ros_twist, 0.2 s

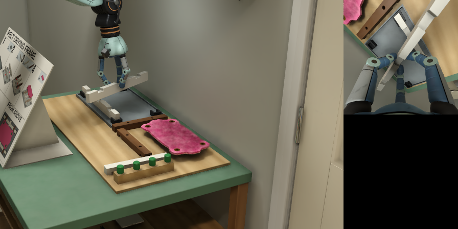R 663 106 111, 7 -14 -99, -37 92 -16, 25, tips 0 -18 149, 19 10 147, -20 10 147. Base. Camera -69 -1434 732, 48 79 -39, 86 -51 3

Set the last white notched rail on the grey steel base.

twist: {linear: {x: 0.040, y: 0.019, z: -0.007}, angular: {x: -0.06, y: -0.03, z: 0.70}}
gripper: {position: 0.010}
thumb: {thumb_x: 0.000, thumb_y: 0.000, thumb_z: 0.000}
index: {index_x: 0.000, index_y: 0.000, index_z: 0.000}
middle: {middle_x: 0.000, middle_y: 0.000, middle_z: 0.000}
cmd_vel: {linear: {x: 0.000, y: 0.000}, angular: {z: 0.00}}
